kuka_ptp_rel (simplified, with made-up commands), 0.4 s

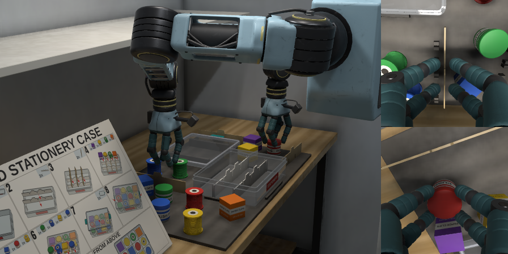R joints 75 71 -104 123 70 -69 -21, 361 -270 63, 0 0 -100, 23 97 0, 23, tips 19 -19 130, 19 20 131, -19 21 130, -19 -20 130. L joints 96 28 -119 92 95 -64 -22, 483 115 96, 0 0 -100, -13 99 0, 10, tips 19 13 131, 19 -13 131, -19 -13 131, -19 13 131. Torso joints 729. Base. Camera -291 1129 580, 54 -79 -30, -83 -56 -1

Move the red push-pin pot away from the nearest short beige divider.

R: PTP_REL {A1 -0.18, A2 0.07, A3 0.01, A4 -0.05, A5 -0.13, A6 0.13, A7 -0.06}
R: GRIP(30.1)
R: SET_thumb({thumb_x 0.3, thumb_y -7.3, thumb_z 1.1})
R: SET_index({index_x 0.0, index_y 10.2, index_z 2.1})
R: SET_middle({middle_x 0.0, middle_y 10.1, middle_z 2.0})
R: SET_ring({ring_x 0.0, ring_y -9.2, ring_z 2.0})
L: GRIP(10.1)
